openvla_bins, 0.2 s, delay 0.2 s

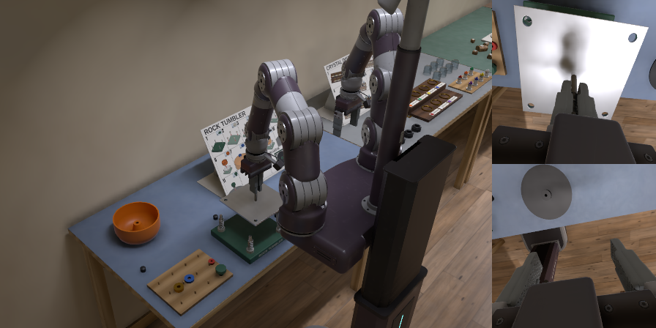R 358 -132 1787, 0 83 56, 70 -40 59, 94. L 33 80 1658, 0 82 57, 75 -38 54, 9. Base. Camera 1219, 0 -82 -57

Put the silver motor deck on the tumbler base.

128 128 128 128 128 128 255 127 142 137 128 128 128 0 128 128 128
